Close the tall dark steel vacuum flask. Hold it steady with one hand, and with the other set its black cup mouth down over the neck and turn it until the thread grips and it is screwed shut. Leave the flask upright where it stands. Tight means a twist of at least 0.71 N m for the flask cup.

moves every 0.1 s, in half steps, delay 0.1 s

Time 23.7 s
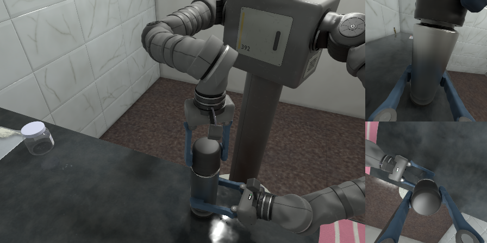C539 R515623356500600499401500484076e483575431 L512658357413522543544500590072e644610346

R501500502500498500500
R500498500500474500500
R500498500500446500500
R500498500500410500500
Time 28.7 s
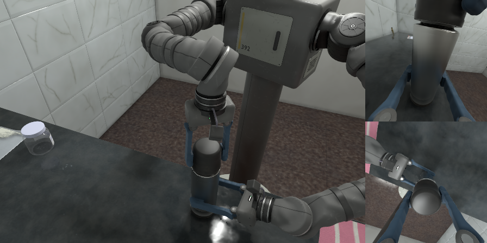C539 R515624356500600500402500479072e482575431 L512658358414522546547500588072e643610345

R497500499500508500528 L499500498500492500528
hold
hold
hold
hold
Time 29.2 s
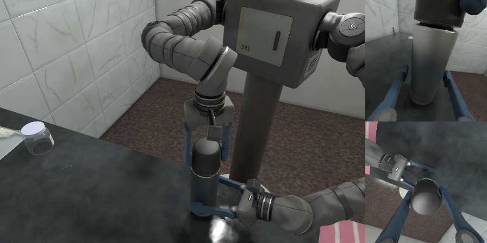C539 R515624356501600500402501481081e482575431 L512658357413522544545500589100e643610345

hold
hold
hold
R502492499 L506498498500500500510
R502480499 L517496493
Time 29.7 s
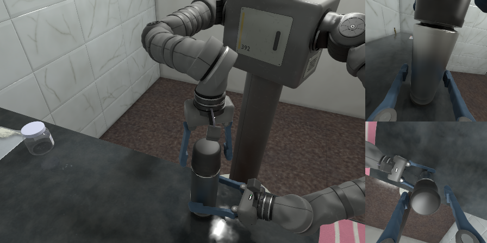C539 R515624356500600500402500482100e482575431 L512658357412522543544500590100e644610346

R500456500 L536490482
R500428500 L561484470
R501406514 L582480457
R506398536 L597476451
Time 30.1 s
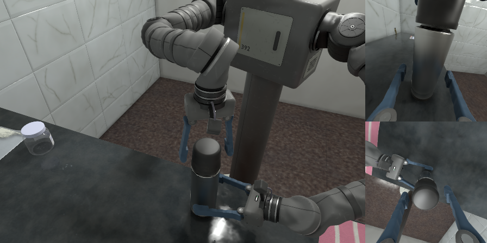C539 R515618356500600500402500483100e483571431 L517657355412522543544500590110e648608346

R508412559 L598476453
R509436572 L586476458
R507462568 L569482467
R504478554 L548486475
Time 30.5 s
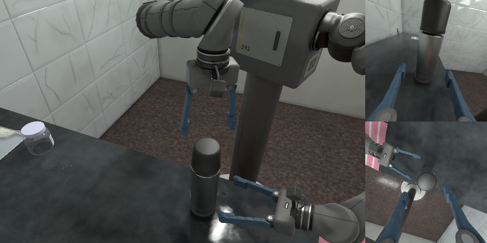C539 R516603364500600499402500482100e479562435 L532653347412522543544500590110e659602348

R503488535 L531492486
hold
hold
hold
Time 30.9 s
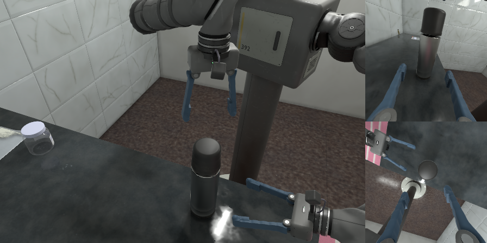C539 R517600371500600499402500482100e474561438 L539651344412522543544500590110e663599349

hold
hold
hold
hold
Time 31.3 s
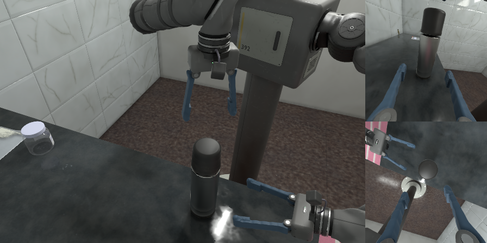C539 R517600371500600500402500482100e474561438 L539651344412522543544500590110e663599349

hold
hold
hold
hold
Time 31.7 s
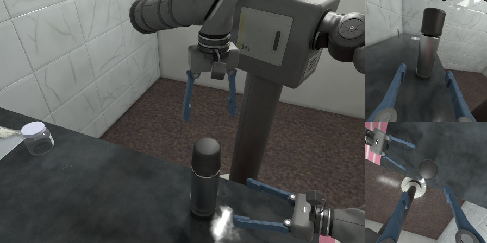C539 R517600371500600500402500482100e474561438 L539651344412522543544500590110e663599349

done
